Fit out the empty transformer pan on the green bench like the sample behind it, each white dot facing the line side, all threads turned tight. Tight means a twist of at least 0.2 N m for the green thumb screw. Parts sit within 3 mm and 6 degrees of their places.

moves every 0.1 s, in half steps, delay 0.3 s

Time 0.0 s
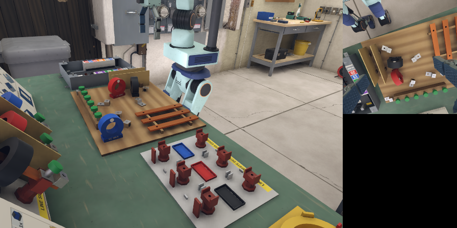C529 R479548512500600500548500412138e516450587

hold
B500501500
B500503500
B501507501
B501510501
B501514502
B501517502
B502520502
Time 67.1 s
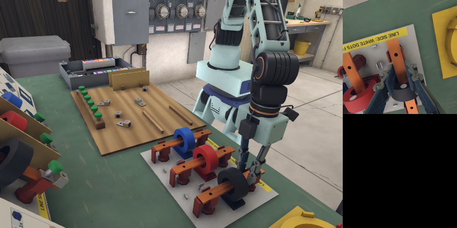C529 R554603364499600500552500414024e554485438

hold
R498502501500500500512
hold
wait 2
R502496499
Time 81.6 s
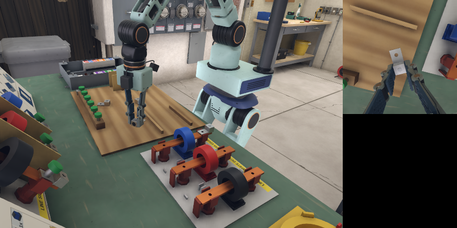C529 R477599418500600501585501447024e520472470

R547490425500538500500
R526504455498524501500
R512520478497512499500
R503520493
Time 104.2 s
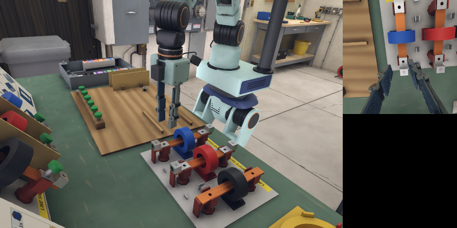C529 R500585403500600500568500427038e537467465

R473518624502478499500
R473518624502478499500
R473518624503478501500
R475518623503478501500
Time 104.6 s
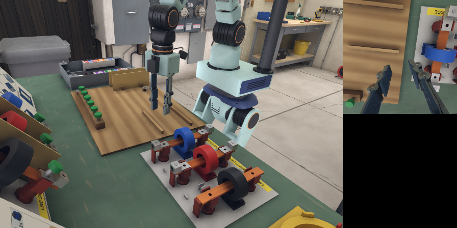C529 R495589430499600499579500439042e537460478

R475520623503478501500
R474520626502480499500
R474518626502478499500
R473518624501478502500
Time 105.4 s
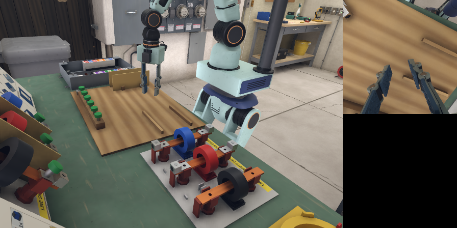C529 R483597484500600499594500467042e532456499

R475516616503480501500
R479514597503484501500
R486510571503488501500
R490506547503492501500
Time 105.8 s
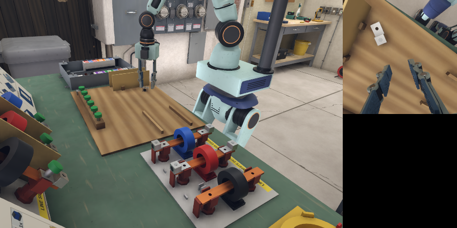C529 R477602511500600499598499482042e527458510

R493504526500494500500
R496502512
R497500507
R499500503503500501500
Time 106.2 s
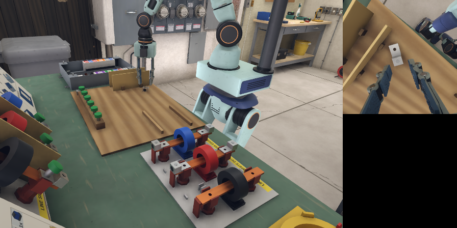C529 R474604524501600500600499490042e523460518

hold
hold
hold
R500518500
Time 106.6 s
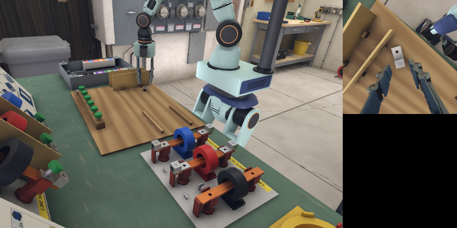C529 R474604526500600500600500491042e522461519

R500536500
R499540498
R499532498
R500520500
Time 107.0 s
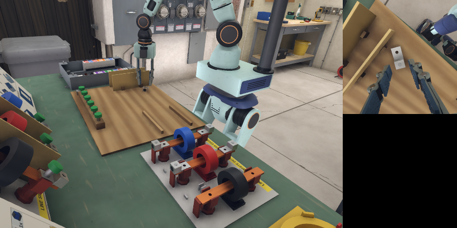C529 R474606526500600501600500491042e521461519

R500512500
hold
hold
R500500500500500500460
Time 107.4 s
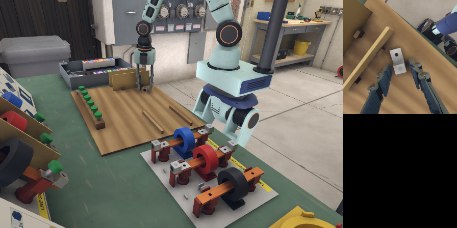C529 R474612526501600501600500491042e515465520

R500500500500500500460
R500500500500500500461
hold
hold
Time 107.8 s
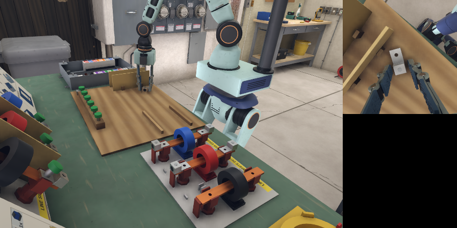C529 R474613526501600501600500491034e515465520

hold
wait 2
R500480500
R501456494
R508434476500504500500
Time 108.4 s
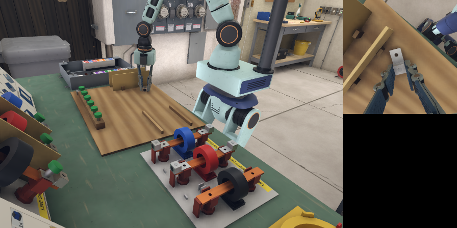C529 R474613526500600501600500491024e515465520

R515428450500508500500
R521444415500512500500
R529468389499516498500
R532484380499518498500
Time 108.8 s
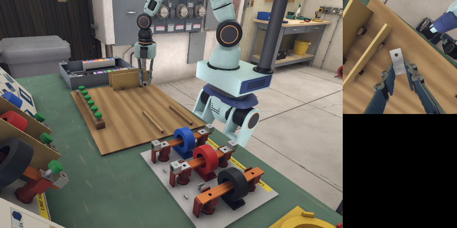C529 R475602522500600501599500489024e522460518

R533488377499518498500
R533490377497518499500
R532490375497520499500
R533488377497520499500
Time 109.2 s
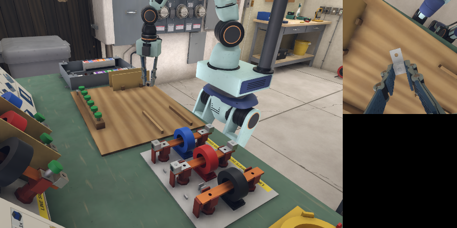C529 R481595499500600501597500478024e533455508

R533488377497518499500
R533488374497518499500
R532488375499518498500
R532488375499518498500
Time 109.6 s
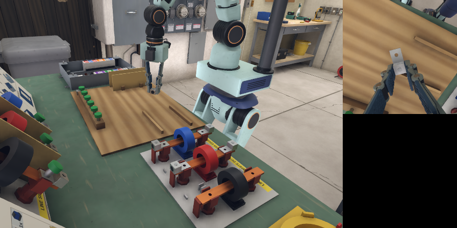C529 R488593472500600501593500464024e537454499

R533488377498520501500
R532488375498520501500
R533488377497518499500
R531488378497518499500
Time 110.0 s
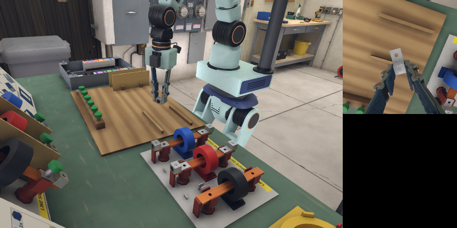C529 R495590445500600501588500452024e537456490

R531488378497518499500
R533488377500518500500
R533488377500518500500
R533488377497518499500
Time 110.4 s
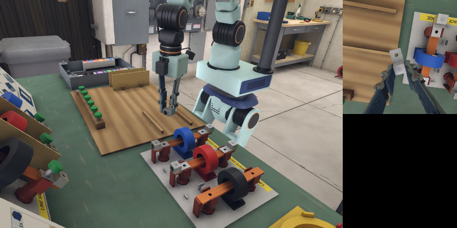C529 R503588419500600501580501440024e537460478

R531488378497520499500
R531488378498520501500
R532488375498518501500
R531488378498518501500
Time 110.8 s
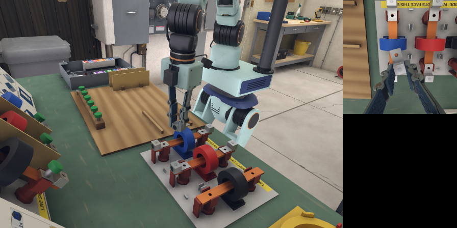C529 R510585392500600501571501430024e537467463

R531490378497518499500
R527508383497516499500
R525528394497514499500
R516552425498512501500
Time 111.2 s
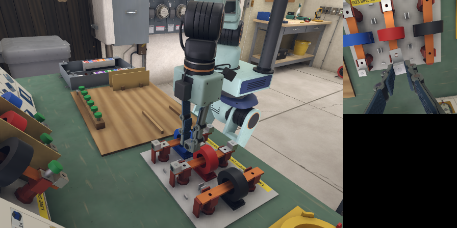C529 R517583366500600502560502420024e540481446

R508564457
R501554480496502500500
R497536492
R499520498
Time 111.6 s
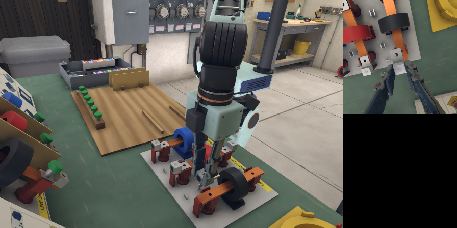C529 R523591347500600502552502415024e542503431

R500512500
hold
hold
hold
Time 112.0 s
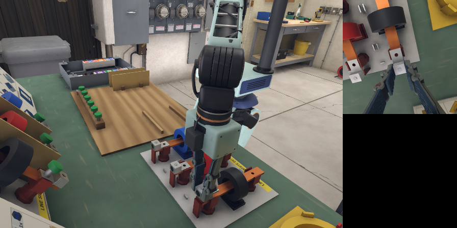C529 R523598345500600500552500414024e542508428

R498504501
R498512501
R500514500
R500512500
R500508500
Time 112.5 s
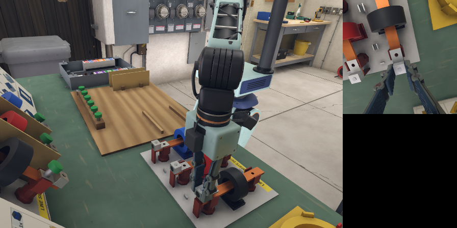C529 R522599345500600500552500415024e542508428

R500506500
hold
hold
R500502500500500500514
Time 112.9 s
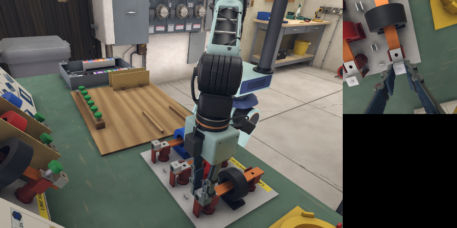C529 R522601345500600500552500415024e542509428

hold
hold
hold
hold
hold
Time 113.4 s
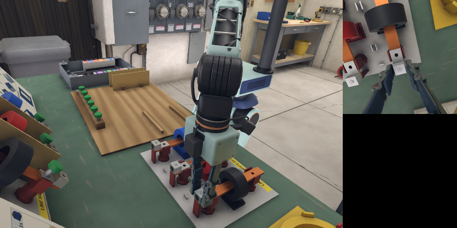C529 R522602345500600500552500415036e542509428

R500488500
R500466500
R498434501500502500500
R494408506
R480412525500508500500
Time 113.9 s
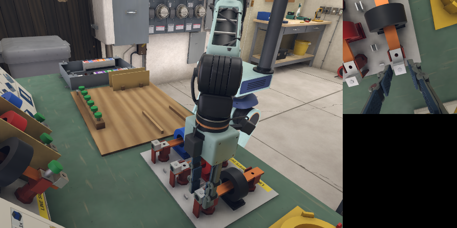C529 R522601345500600500552501415038e542509428

R461444554500516500500
R441478578502522499500
R428498596502526499500
R420506606503530501500
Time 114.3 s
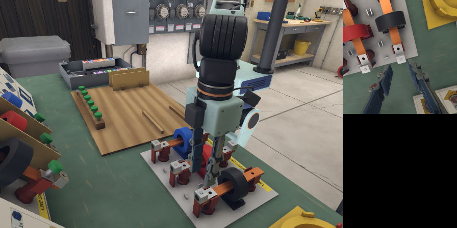C529 R521584347499600500549500413038e542500432

R419508607501532502500
R421508603500532500500
R417508608502532499500
R420508606502530499504
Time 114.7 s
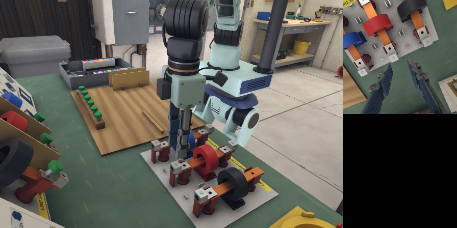C529 R505582367499600501532501405038e537484444

R420508606501530502500
R420508606501532502500
R417508608502532499500
R418508605502530499500
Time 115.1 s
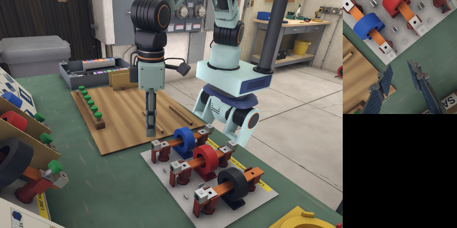C529 R488584390500600500509500400041e531475456

R419508604500530500500
R420508606501532502500
R420508606503532501500
R419508604502530499500
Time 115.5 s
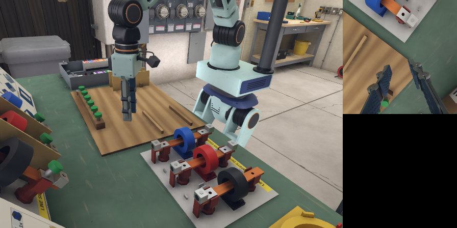C529 R470585412500600500485500401042e526472465

R416508606500530500500
R419508607501532502500
R419508607501532502500
R419508604501530502500
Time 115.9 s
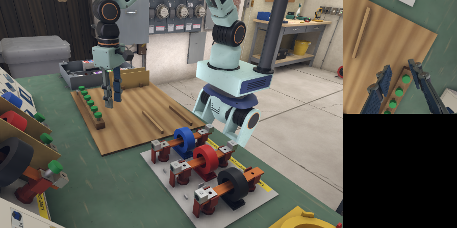C529 R453587435500600501462501407042e518472472

R419508607500532500500
R419508607500532500500
R419508604501530502500
R419508607501530502500
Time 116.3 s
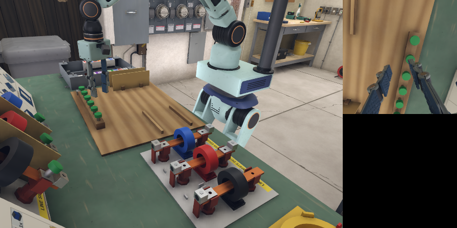C529 R435589458500600501442501419042e509476479

R419508604501532502500
R419510607501532502500
R419510604498530501500
R433522588499526503500
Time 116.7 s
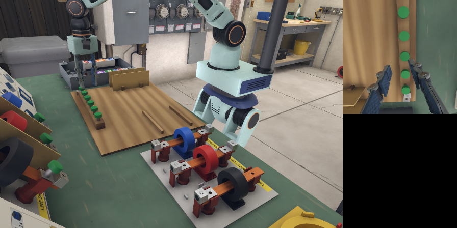C529 R417590481501600501424501435042e497485486

R453544564501518502500
R472552534501510502500
R487546513
R497528502
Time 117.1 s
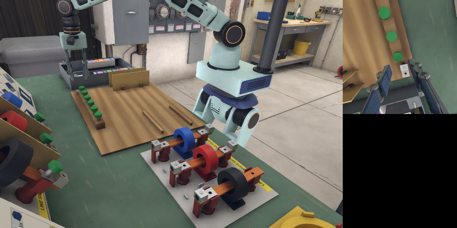C529 R401593503501600500412501453042e485500497

R502516499
R499508498
hold
hold
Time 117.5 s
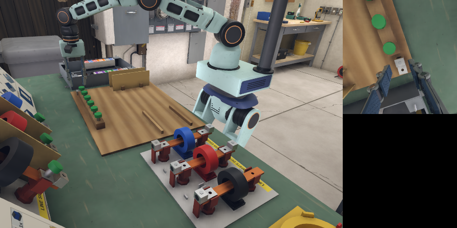C529 R397603507501600501410501457042e481508500

hold
R500518500
R500536500
R500542500
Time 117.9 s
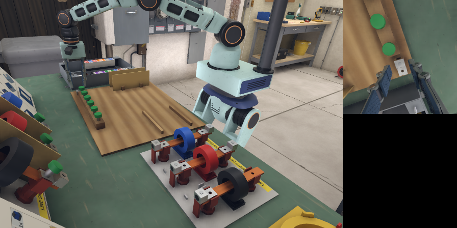C529 R397604507500600501410501457042e481508500

R500532500
R500520500
R498512501
hold
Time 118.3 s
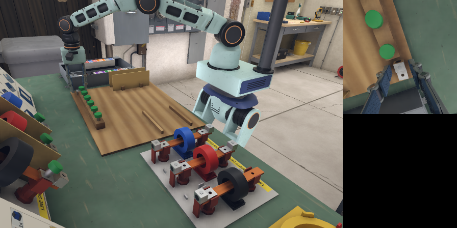C529 R397611507500600501410501457042e480511500

hold
R502500499500500500460
R502500499500500500460
R500500500500500500460
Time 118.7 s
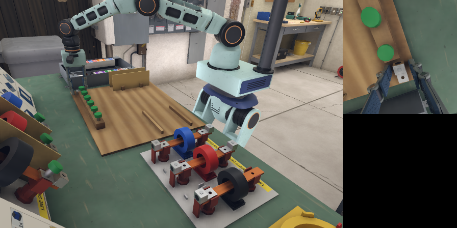C529 R397613507500600501410501457042e479513500

hold
hold
hold
hold
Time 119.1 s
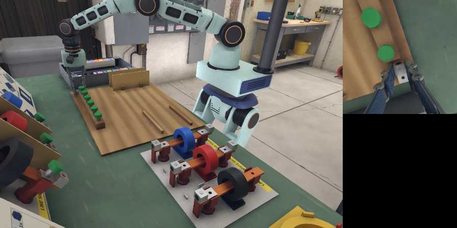C529 R397613507500600501410500457024e479513500

hold
R500478500
R502452499
R507414496500498500500
R516392488500496500500
R539396468500488500500
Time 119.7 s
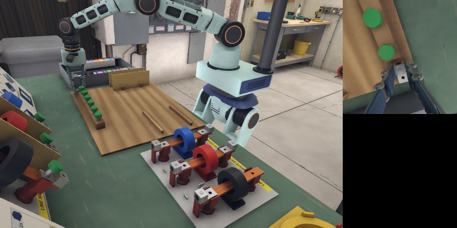C529 R397610507500600501410500457024e479512500

R567424445501482497500
R587458428502476499500
R598486420502472499500
R604498417501470497500
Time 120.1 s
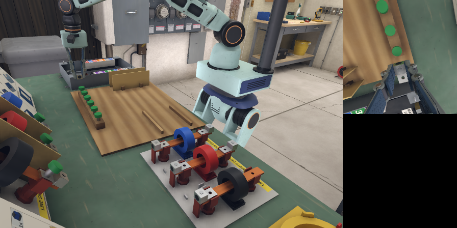C529 R403589502499600500413500452024e486497498

R602500415501470497500
R604502417501472497500
R604502417499472498500
R602500418499472498500
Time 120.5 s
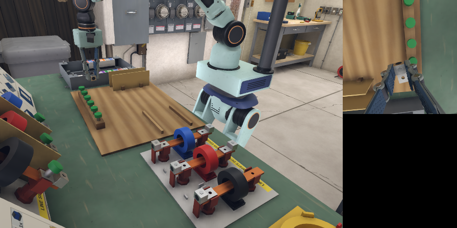C529 R424586486499600501424500435024e502479489

R602500418499470498500
R602500418501470497500
R600500419501472497500
R600500419500472500500
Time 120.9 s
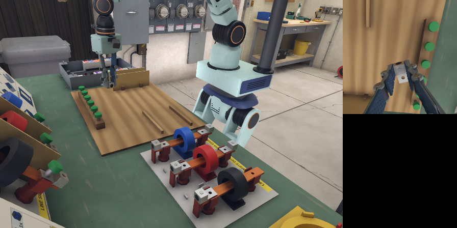C529 R446586468499600501440500420024e516468485

R602500418500472500500
R602500418499472498500
R601500416499472498500
R600500419499470498500
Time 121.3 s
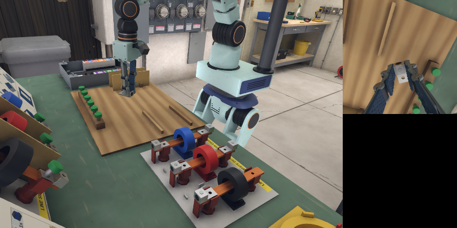C529 R468586450499600501459500409024e529462482

R604500417501470497500
R604500417499472498500
R602500418500472500500
R600500419499472498500
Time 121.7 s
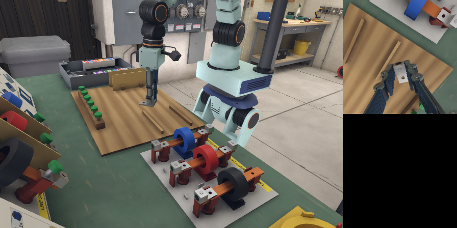C529 R491586433499600501480500402024e538459479

R602502418499470498500
R602502418499470498500
R602500418500472500500
R604500417499472498500
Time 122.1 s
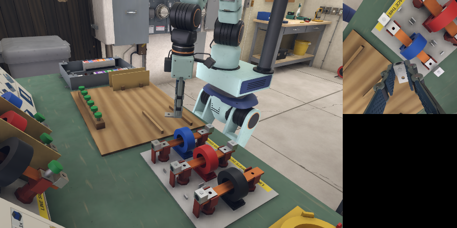C529 R513586415499600501501501400024e545459474

R602500418499472498500
R600500419499470498500
R602500418499470498500
R600502419497472499500
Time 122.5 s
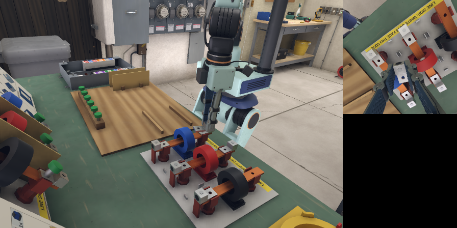C529 R535587397499600501523501403024e551462466

R595508422497474499500
R575528440499478498500
R550546459499486498500
R524546478497492499500
